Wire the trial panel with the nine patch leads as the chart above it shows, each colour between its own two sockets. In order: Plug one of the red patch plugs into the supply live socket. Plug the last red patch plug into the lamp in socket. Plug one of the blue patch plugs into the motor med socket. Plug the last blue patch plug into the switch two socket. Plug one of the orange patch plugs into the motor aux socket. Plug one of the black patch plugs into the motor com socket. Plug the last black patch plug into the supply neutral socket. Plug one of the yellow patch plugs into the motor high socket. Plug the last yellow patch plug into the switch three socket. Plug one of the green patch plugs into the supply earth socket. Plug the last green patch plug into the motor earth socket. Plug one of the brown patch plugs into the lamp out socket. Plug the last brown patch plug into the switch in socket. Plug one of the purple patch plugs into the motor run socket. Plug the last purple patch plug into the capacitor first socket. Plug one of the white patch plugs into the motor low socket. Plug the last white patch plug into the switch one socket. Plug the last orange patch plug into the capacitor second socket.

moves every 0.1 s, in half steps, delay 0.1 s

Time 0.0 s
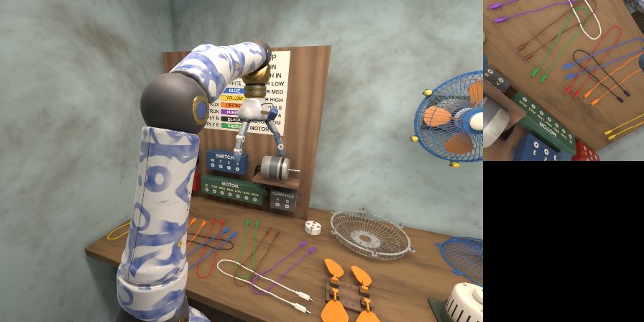C519 R509541408500600500400500504142t500418647i571541647m429541647e477504337

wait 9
R500500500500502500500
R500500500497510501500t500506500i495497500m505497500
R500500500494518504500t500512500i490494500m510494500
R501500503494524506500t500511500i490494500m510494500
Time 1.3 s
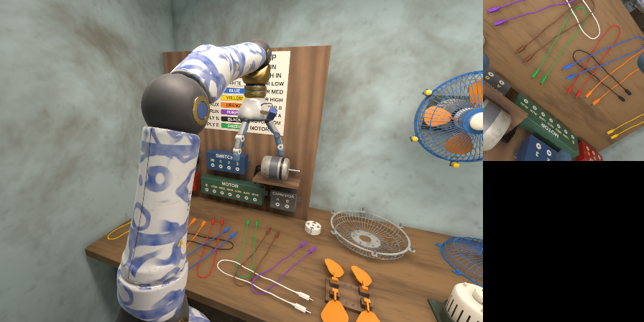C519 R509541407499600499400499508142t500419647i570540647m430540647e477504337

R502500501494526506500t500509499i491495499m509495499
R502500501494530506500t500506500i491495500m509495500
R500500500491532508500t500505500i490495500m510495500
R500500500493530508500t500506500i490494500m510494500
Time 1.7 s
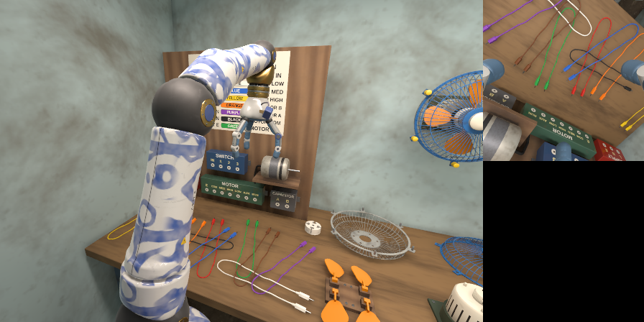C519 R509541408493600494405495530114t500434647i556532647m444532647e479505341

R502500501495528509500t500507500i490494500m510494500
R503500499495526509500t500508500i490494500m510494500
R502500501496522507500t500508500i490494500m510494500
R500500500497512503500t500508500i490494496m510494496
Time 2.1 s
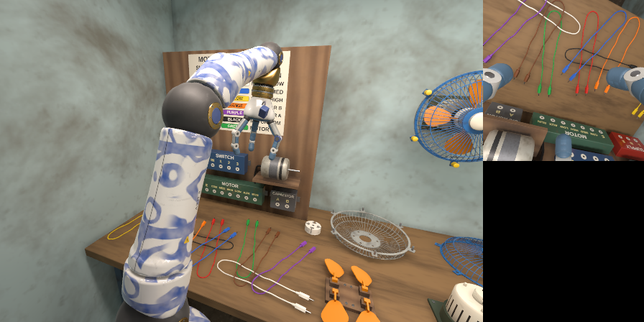C519 R509541407487599492412492547093t500441647i545526647m455526647e482507344

Rt500508500i490494492m510494492
Rt500509500i490494488m510494488
Rt500509498i490494489m510494489
Rt500511493i490495493m510495493
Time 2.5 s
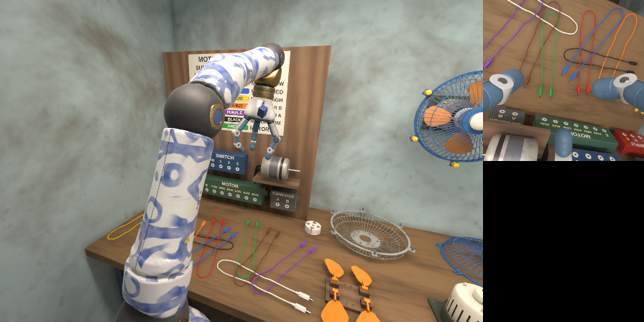C519 R509541407485598492415491552063t500452647i531518637m469518637e482507345

Rt500512489i491495497m509495497
Rt500512488i491495499m509495499 B500501498
Rt500511492i495497500m505497500 B498507489
Rt500508496i496497500m504497500 B495517473
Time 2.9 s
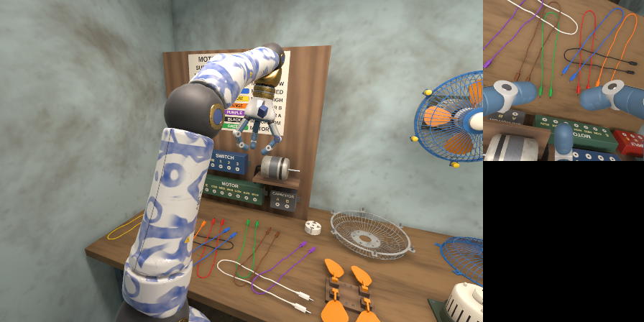C519 R509541407485598492415491552037t500467635i520512633m480512633e482507345

Rt500507499i497498500m503498500 B492527457
Rt500505500 B491534446
Rt500505500 B490539439
Rt500506500 B490540436
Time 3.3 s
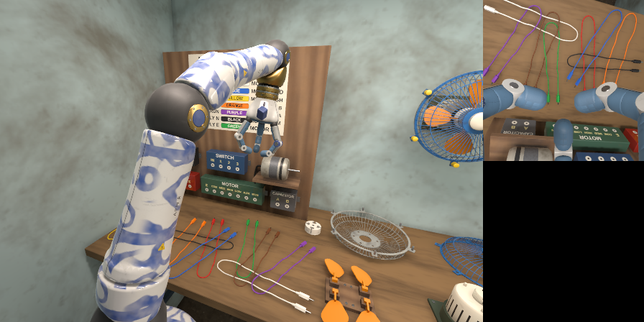C519 R510541398484598494423491563026t500476633i517510633m483510633e477507341

Rt500503499i497498498m503498498 B490537441
Rt500501500i500501500m500501500 B492531450
Rt500501500i501501500m499501500 B494523464
Ri501501501m499501501 B496513479
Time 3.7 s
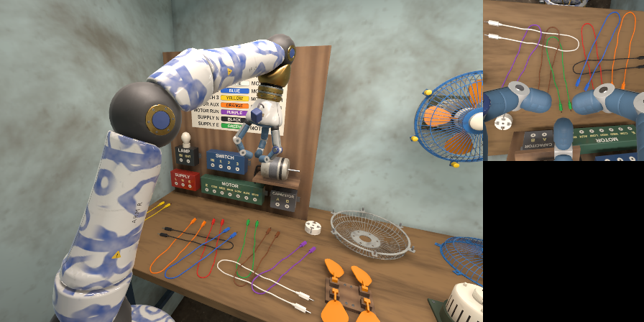C519 R510540387483598497434491575021t500479632i515509632m485509632e467507336

hold
Rt500501500
hold
hold
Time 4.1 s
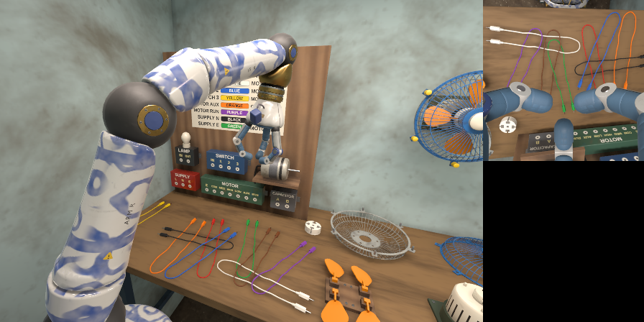C519 R510541385483598497436491576022t500481633i516510633m484510633e465507335

hold
hold
hold
R500508500e500508500
R500520500e500522500
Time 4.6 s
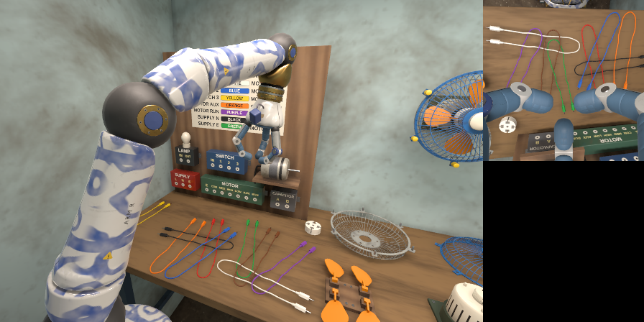C519 R510541385483598497436491576022t500481633i516510633m484510633e465507335

R500534500e500536500
R500546500e498542499
R500554500e497542497
R500550500e499542497
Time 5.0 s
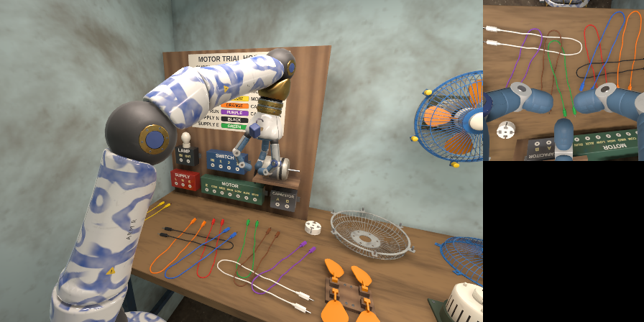C519 R510549385483598497436491576022t500481633i516510633m484510633e465513335

R500542500e500542500
R500538500e500540500
R500542500e498540499
R500540500e500540500
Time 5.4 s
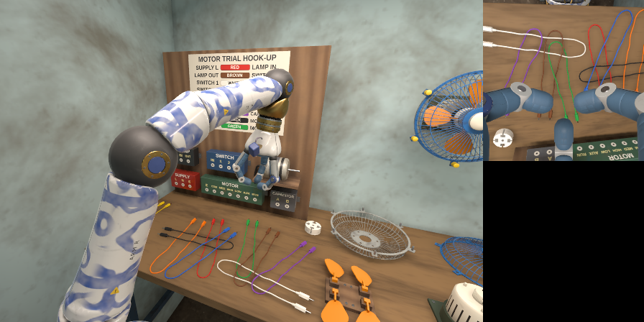C519 R510559385483598497436491576022t500481633i516510633m484510633e464522334

R500538500e500542500
R500540500e500542500
R500538500e500542500
R500530500e503544503
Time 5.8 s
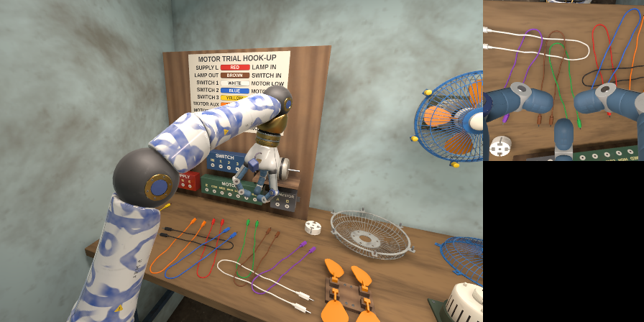C519 R510568385483598497436491576022t500481633i516510633m484510633e464531334

R500516500e503532503
hold
hold
hold
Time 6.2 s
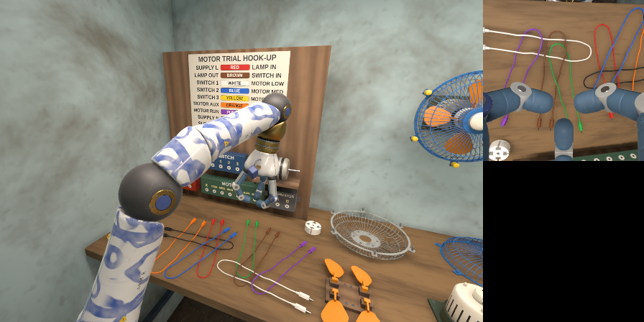C519 R510571386483598497436491576022t500481633i516510633m484510633e465538335

hold
R498502499500502500500
R492508510501510496500
R484514522501522492500
R477520530501532492500
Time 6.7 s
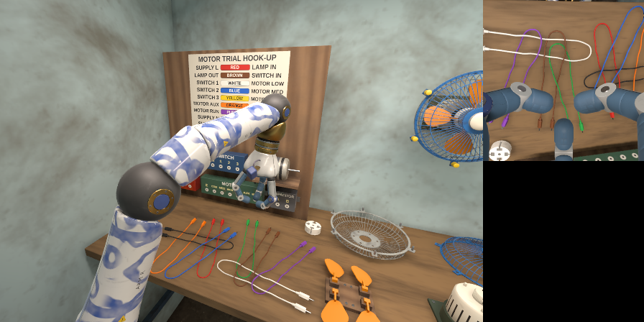C519 R509571386484599498438492578022t500481633i516510633m484510633e464537334

R473524537501538492500
R468528544501544492500
R464532551499548491500
R460536554500554494500
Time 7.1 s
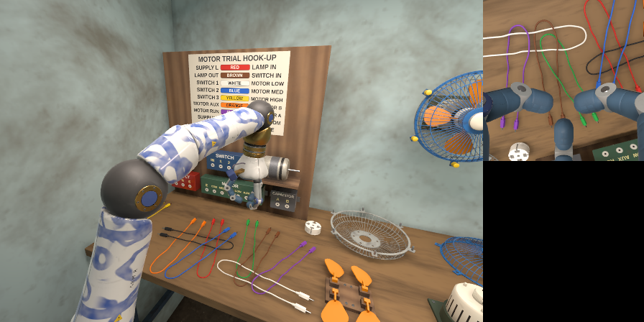C519 R504577394490599501462495592022t500481633i516510633m484510633e459535333

R459540558501560496500
R458542562502562501500
R458542562501560503500
R458544562505562504500
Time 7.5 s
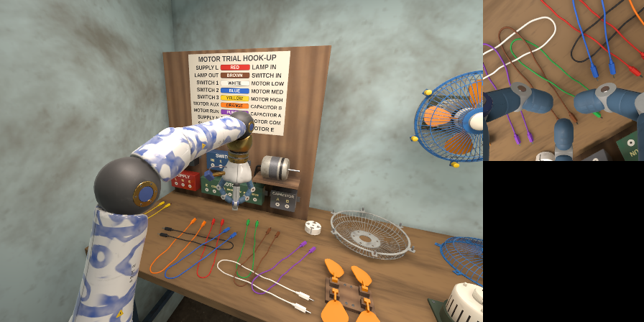C519 R496584405494600503497497600022t500481633i516510633m484510633e456536336

R456542561509562505500
R458544560510560508500
R458546560514558509500
R461548559517558506500
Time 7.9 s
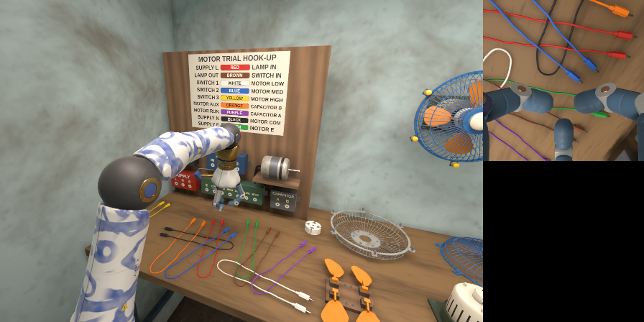C519 R486595420493599510547494588022t500481633i516510633m484510633e455537340

R462548555520556505500
R465550554521552505500
R466550550522546503500
R473548542521536501500
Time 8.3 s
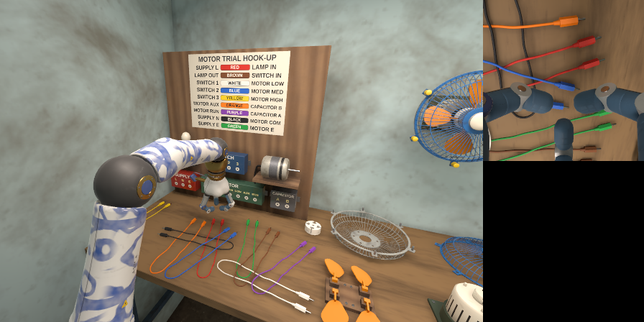C519 R478604431496597522575488565022t500481633i516510633m484510633e452536341

R480546533517528499500
R490542524513518500500
R496536518508510501500
R499522508
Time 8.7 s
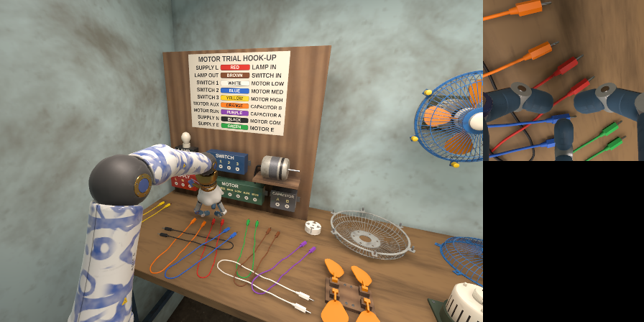C519 R473616440502593535589482541022t500481633i516510633m484510633e450537342

hold
hold
hold
R499508502507500498500
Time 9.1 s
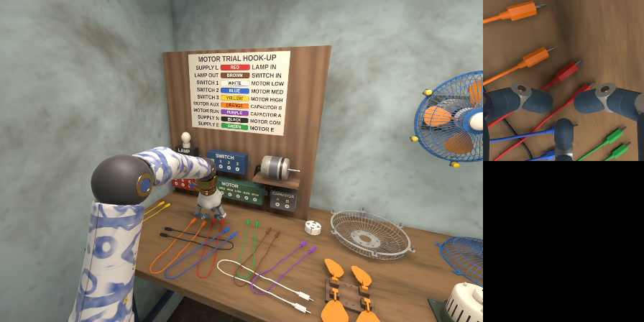C519 R473618441503593537590482539022t500481633i516510633m484510633e450537343

R499516502513498498500
R499522502518498498500
R499530504522498499500
R497536508520496498500
